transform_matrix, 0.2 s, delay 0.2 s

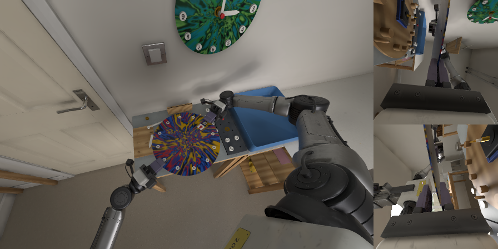R 391 -358 142, -10 100 -1, 0 -1 -100, 21. L 388 -69 138, 1 -100 1, 0 1 100, 2. Base. Head -43 59. Camera 209 -46 693, 37 -35 -86, -69 -73 0
right matrix: 0.995 0.001 -0.097 0.391 0.097 -0.006 0.995 -0.358 0.001 -1.000 -0.006 0.142; gripper: 0.021
left matrix: 1.000 -0.001 0.009 0.388 0.009 0.006 -1.000 -0.069 0.001 1.000 0.006 0.138; gripper: 0.002
base: 0.000 0.000 0.000
head: -0.758 1.038

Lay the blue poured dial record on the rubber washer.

right matrix: 0.995 0.001 -0.097 0.389 0.097 -0.004 0.995 -0.362 0.001 -1.000 -0.004 0.142; gripper: 0.030
left matrix: 1.000 -0.001 0.009 0.388 0.009 0.014 -1.000 -0.070 0.001 1.000 0.014 0.139; gripper: 0.000
head: -0.759 1.037
